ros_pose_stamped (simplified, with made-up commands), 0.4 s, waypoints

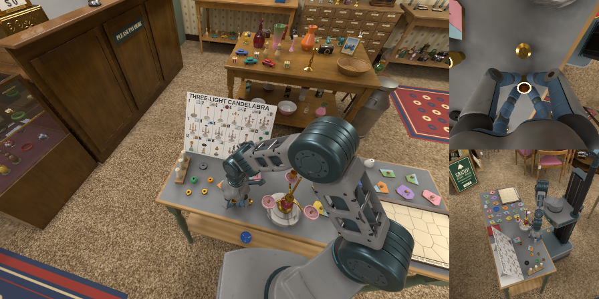R 373 184 35, 0 0 -100, -84 54 0, 23, tips 0 -21 157, 21 0 157, 0 21 158, -21 0 158. Base. Head 8 50. Camera 16 174 788, 64 9 -77, 14 -99 0
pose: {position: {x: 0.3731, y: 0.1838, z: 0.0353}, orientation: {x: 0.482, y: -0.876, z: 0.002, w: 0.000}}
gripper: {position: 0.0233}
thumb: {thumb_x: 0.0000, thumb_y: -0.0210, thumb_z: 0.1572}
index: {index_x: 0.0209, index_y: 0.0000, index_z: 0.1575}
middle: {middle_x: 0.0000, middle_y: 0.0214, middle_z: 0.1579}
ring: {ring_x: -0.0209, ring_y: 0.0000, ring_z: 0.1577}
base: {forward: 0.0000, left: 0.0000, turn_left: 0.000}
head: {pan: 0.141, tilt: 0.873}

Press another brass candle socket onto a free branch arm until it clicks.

pose: {position: {x: 0.3707, y: 0.1812, z: 0.0963}, orientation: {x: 0.437, y: -0.899, z: 0.002, w: 0.000}}
gripper: {position: 0.0037}
thumb: {thumb_x: 0.0000, thumb_y: 0.0068, thumb_z: 0.1396}
index: {index_x: -0.0230, index_y: 0.0000, index_z: 0.1253}
middle: {middle_x: 0.0000, middle_y: -0.0204, middle_z: 0.1265}
ring: {ring_x: 0.0230, ring_y: 0.0000, ring_z: 0.1257}
base: {forward: -0.0001, left: 0.0000, turn_left: 0.000}
head: {pan: 0.125, tilt: 0.871}
